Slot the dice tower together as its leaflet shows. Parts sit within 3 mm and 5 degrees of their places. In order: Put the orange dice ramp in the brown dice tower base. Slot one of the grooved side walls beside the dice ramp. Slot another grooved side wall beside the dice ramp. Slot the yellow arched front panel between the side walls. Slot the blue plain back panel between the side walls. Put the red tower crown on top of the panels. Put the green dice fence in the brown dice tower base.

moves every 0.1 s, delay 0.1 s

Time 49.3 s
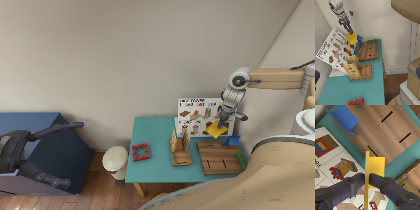C546 R587643349513599502428511432000t500491645i500506646e611547317 L442582285588543519510522403126t500575646i500426647e376568221

R489470497502533506500
R484474496501533506500
R479479496500533507500
R475484496499533507500
R472489495499533506500
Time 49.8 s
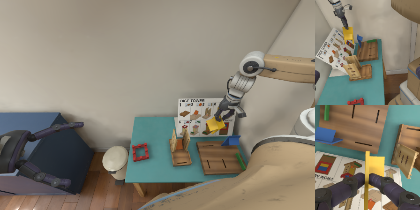C546 R580629348501600500401501486000t500491645i500506646e615543313 L442582285588543519510521403126t500575646i500426647e376568221

R470493494498533506500
R469496494497533507500
R470497494497533507500
R470497494496533506500e492501509
R469498494495533506500e492500508
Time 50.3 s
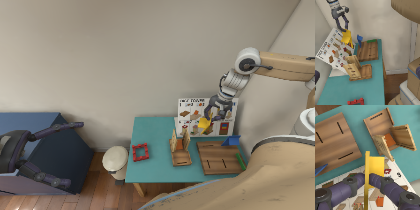C546 R562626345489599499414491551000t500491645i500506646e611544317 L442582285588543519510521403126t500575646i500426647e376568221

R470498495495533506500
R469498494494534506500
R470498494493532506500
R470498495493531507500
R472498495492530506500
